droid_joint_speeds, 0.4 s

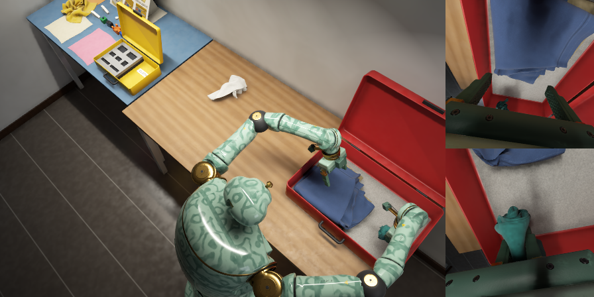R joints 120 34 -108 63 -110 112 -114, 641 -290 138, -6 -2 -100, 96 25 -7, 18. L joints 118 20 -86 80 133 -93 14, 592 10 212, 9 -37 -93, 97 25 0, 99. Torso joints 191. Base. Camera -18 -389 1533, 17 49 -86, 88 -47 -9

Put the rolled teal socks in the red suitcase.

[-0.19, 0.00, -0.03, -0.06, 0.00, -0.12, 0.01, 0.91, 0.00, 0.00, 0.00, 0.00, 0.00, 0.00, 0.00, 0.10, 0.000, 0.000, 0.000, 0.000]
